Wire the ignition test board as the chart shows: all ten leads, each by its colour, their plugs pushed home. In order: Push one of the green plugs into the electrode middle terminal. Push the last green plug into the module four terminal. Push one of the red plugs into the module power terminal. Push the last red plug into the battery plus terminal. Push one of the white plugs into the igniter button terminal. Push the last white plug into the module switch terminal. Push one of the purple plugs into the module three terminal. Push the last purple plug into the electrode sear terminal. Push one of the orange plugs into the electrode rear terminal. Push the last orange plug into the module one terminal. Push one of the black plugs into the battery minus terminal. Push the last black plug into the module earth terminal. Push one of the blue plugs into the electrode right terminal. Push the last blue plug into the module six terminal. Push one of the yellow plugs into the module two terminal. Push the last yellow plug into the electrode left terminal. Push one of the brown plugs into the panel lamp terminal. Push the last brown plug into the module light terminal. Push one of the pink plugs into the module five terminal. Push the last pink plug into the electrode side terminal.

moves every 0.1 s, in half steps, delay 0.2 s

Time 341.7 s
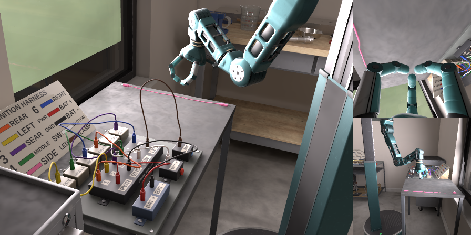C528 R521627560483594469464465414013t500485637i513507636m487507636e561592513

R596528546501432443500
R577528537498446453500
R558528528499460462500
R535524515499476475500
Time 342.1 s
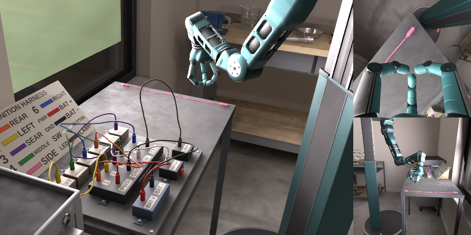C528 R541632569530592474495475403013t500485637i513507636m487507636e560591515

R516520508499488488500
R505512503
hold
hold
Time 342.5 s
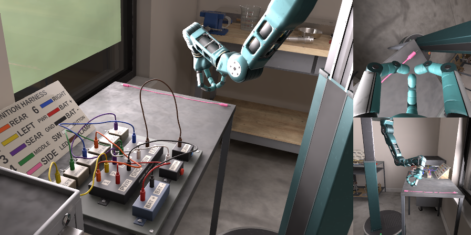C528 R548636572548585479506474404013t500485637i513507636m487507636e560592515

hold
hold
R506512496
R514524494500502500500
R520540490500504500500
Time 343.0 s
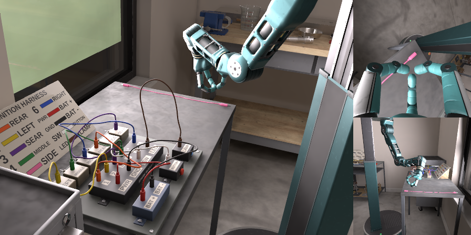C528 R549637572547586480506474404013t500485637i513507636m487507636e561592514

R523548489
R523546489
R519538493
R514530494
